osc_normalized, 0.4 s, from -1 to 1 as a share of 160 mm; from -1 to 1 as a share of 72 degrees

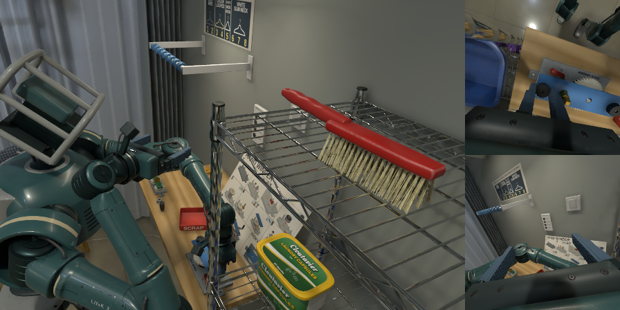R 325 -84 499, 63 77 -7, 77 -63 0, 110. L 465 -95 75, -1 0 -100, -33 94 0, 25. Base. Camera 332 -787 850, 19 86 -47, 98 -19 5

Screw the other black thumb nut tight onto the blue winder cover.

[0.000, 0.000, 0.000, 0.000, 0.000, 0.000, -1.00, -0.004, 0.002, -0.001, 0.001, -0.008, -0.661, 1.00, 0.000, 0.000, 0.000]
